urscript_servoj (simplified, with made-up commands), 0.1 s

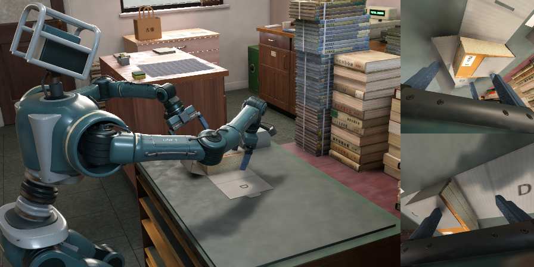R joints 77 22 -64 51 -93 96 53, 593 -157 74, -11 32 -94, -44 -86 -24, 110. L joints 90 29 -88 98 86 -59 -32, 511 -8 118, 26 -47 -84, 93 -11 35, 110. Torso joints 252. Base. Camera -401 -1331 726, 54 77 -34, 80 -59 -5
right: servoj([1.3478, 0.3910, -1.1108, 0.8970, -1.6191, 1.6827, 0.9165])
right: rq_move(0)
left: servoj([1.5641, 0.5081, -1.5444, 1.7038, 1.4940, -1.0318, -0.5593])
left: rq_move(0)
set_torso([0.252])
set_base([0.000, 0.000, 0.0000])

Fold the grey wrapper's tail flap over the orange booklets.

right: servoj([1.3478, 0.3762, -1.1233, 0.8744, -1.6276, 1.6895, 0.9147])
left: servoj([1.5573, 0.4908, -1.5211, 1.6223, 1.5143, -1.0330, -0.4790])
set_base([0.000, 0.000, 0.0004])
